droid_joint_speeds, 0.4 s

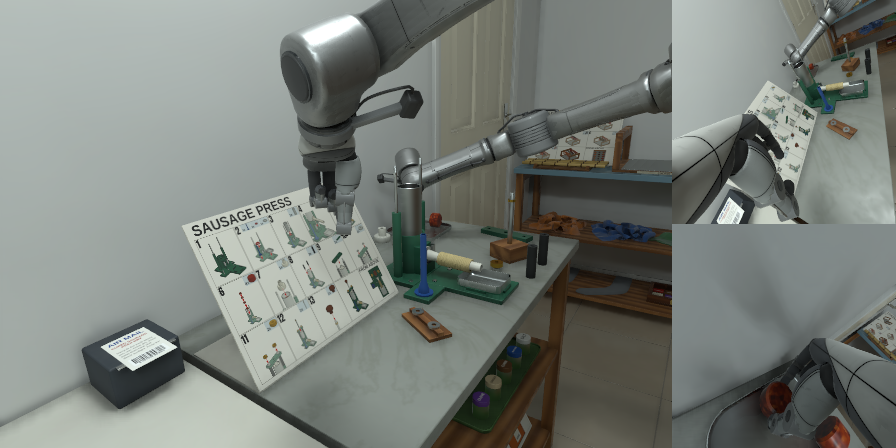R joints 67 25 -78 39 45 -72 100, 842 -308 773, 0 0 -100, 50 -87 0, 28, tips 13 17 134, 17 76 136, 7 47 76, -11 44 69. L joints 77 115 -83 124 122 -43 -30, 471 467 1022, 0 0 -100, -71 70 0, 20, tips 16 -25 122, 17 -76 123, 7 -47 80, -11 -43 71. Torso joints 692. Base. Camera 112 898 1202, 62 -72 -30, -77 -63 -7

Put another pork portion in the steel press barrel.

[0.09, 0.25, 0.02, 0.57, 0.04, -0.33, 0.15, 0.88, 0.000, 0.006, -0.002, 0.000, -0.006, -0.003, 0.000, 0.000, -0.006, 0.000, 0.000, -0.010, 0.00, 0.00, 0.00, 0.00, 0.00, 0.00, 0.00, 0.81, 0.000, 0.000, 0.000, 0.000, 0.000, 0.000, 0.000, 0.000, 0.000, 0.000, 0.000, 0.000, -0.001, 0.000, 0.000, 0.000]
